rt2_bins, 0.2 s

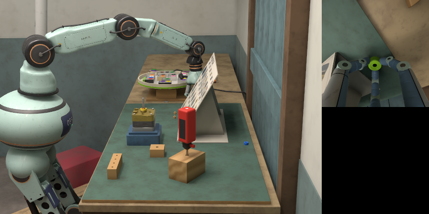R 630 283 34, 5 -4 -100, 91 40 3, 26, tips 0 -22 146, 17 10 146, -18 10 146. Base. Camera 615 -1938 693, -7 95 -29, 100 6 -2

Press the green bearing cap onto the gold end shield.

0 127 129 140 128 128 128 236 128 128 128 128 128 128 128 128 128 128 128 128
